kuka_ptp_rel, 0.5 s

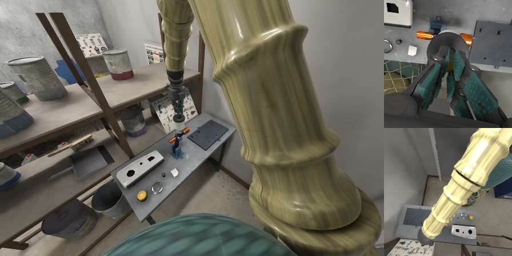R joints 146 -11 -4 99 15 -48 155, 765 -160 367, 0 0 -100, 30 -95 0, 9. Torso joints 762. Base. Head -19 42. Camera 129 -28 801, 70 -24 -67, -32 -95 0

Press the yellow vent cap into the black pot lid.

PTP_REL {A1 -0.53, A2 -0.08, A3 0.02, A4 -0.06, A5 0.16, A6 0.48, A7 -0.03}
GRIP(0.0)
